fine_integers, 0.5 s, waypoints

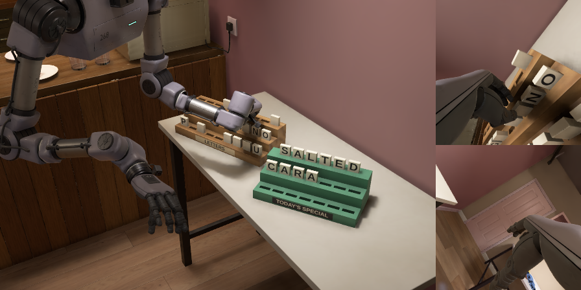R 422 -327 213, 38 -48 -79, 86 -13 49, 96, tips 15 -12 123, 26 105 124, 5 106 125, -16 106 122, -40 102 103. L 283 396 120, -46 28 -85, -19 -96 -22, 17, tips 15 -31 125, 22 -63 125, 5 -62 125, -11 -40 66, -27 -38 59. Base. Camera 975 -1012 965, -43 74 -52, 87 48 -4
42169,-32659,21350,19708,15086,156,9600,1501,-1206,12306,2592,10544,12443,500,10635,12532,-1610,10620,12174,-3973,10203,10318,28262,39580,11978,-27855,1867,7161,1689,1468,-3059,12487,2186,-6274,12519,500,-6223,12517,-1131,-4012,6597,-2714,-3801,5893,0,0,0

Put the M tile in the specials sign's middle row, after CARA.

42202,-32649,21308,19729,15179,210,9600,1499,-1201,12307,2591,10539,12445,500,10631,12533,-1610,10615,12175,-3972,10200,10320,28359,39405,9778,-27844,2028,7111,1779,1481,-3069,12488,2195,-6268,12520,500,-6266,12522,-1143,-4036,6554,-2719,-3799,5901,-4,-48,-3
